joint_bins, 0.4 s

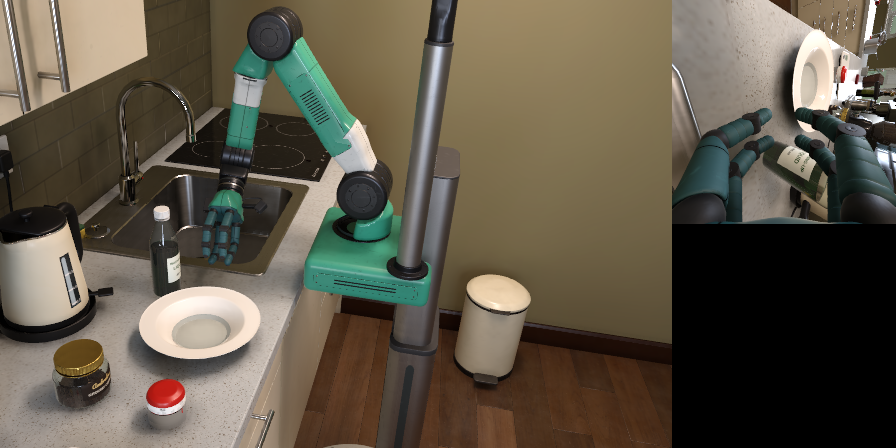R joints 2 29 141 -105 -54 17, 351 186 250, -7 78 -62, 3 62 78, 25, tips 19 -21 147, 18 20 146, -18 20 147, -18 -20 147. Torso joints 823. Camera -58 1290 953, 12 -88 -47, -98 -17 7

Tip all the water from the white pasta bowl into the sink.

121 128 127 129 128 117 50 128 128 128 128 128 128 128 128 128 128 128 128 128
